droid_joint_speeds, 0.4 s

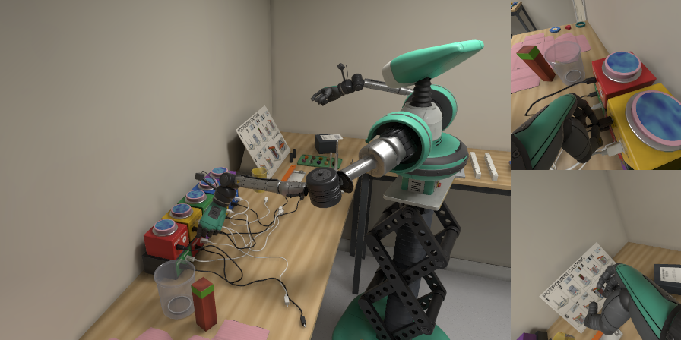R joints 61 78 -48 120 58 -49 116, 550 -243 362, 51 72 -47, 76 -63 -16, 16, tips 17 25 107, 17 69 108, 7 44 74, -10 40 66, -21 39 60. L joints 57 66 -60 68 48 -70 125, 549 593 103, 49 -10 -86, 27 -93 26, 0, tips 16 -38 106, 19 -54 108, 6 -45 62, -10 -43 56, -22 -42 50. Torso joints 346. Base. Camera -289 1421 895, 53 -73 -43, -82 -57 -4

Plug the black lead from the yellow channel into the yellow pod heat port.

[0.00, 0.02, 0.00, 0.02, 0.00, 0.01, 0.01, 0.83, 0.000, 0.000, 0.000, 0.000, 0.000, 0.000, 0.000, 0.000, 0.000, 0.000, 0.000, 0.000, 0.000, 0.000, 0.000, 0.04, -0.09, 0.00, -0.15, -0.02, 0.02, -0.07, 1.00, 0.000, 0.000, 0.000, 0.000, 0.000, 0.000, 0.000, 0.000, 0.000, 0.000, 0.000, 0.000, 0.000, 0.000, 0.000, 0.000, -0.001, 0.000, 0.002]
